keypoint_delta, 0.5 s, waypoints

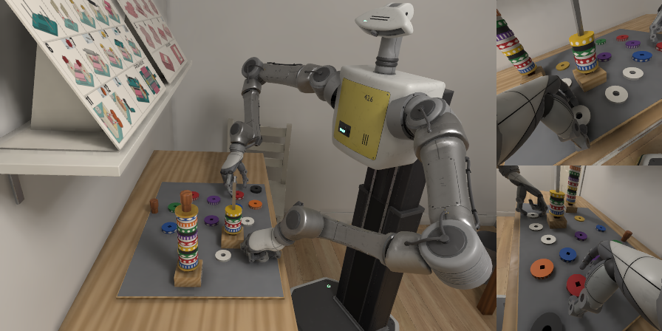R -6 667 1159, 29 94 -19, -64 4 -77, 41, tips 13 12 129, 16 90 131, 7 47 80, -11 44 71. L 71 694 812, 6 94 33, 100 -4 -7, 27, tips 15 -20 122, 17 -79 123, 7 -47 80, -11 -43 71. Base. Camera 1569, 2 44 90, 100 -5 0

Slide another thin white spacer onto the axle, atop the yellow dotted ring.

R500500501503500502497500496t499500500i500500500m500500500r500500499 L500498500485500502518499499t500494499i500507499m500500494r500499495 B500500500
